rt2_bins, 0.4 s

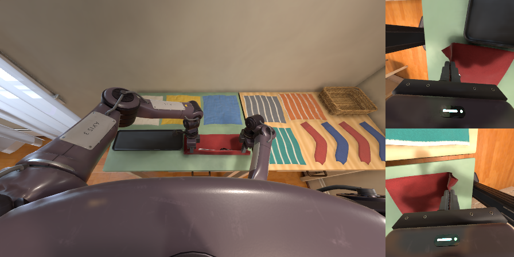R 385 -299 827, -34 0 -94, -94 -1 34, 3. L 385 5 827, -35 0 -94, 94 1 -35, 2. Base. Head 0 60. Camera 122 -1 1550, 49 0 -87, 0 -100 0

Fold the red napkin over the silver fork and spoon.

0 139 128 123 128 153 128 249 139 128 123 128 151 128 255 128 128 128 128 128
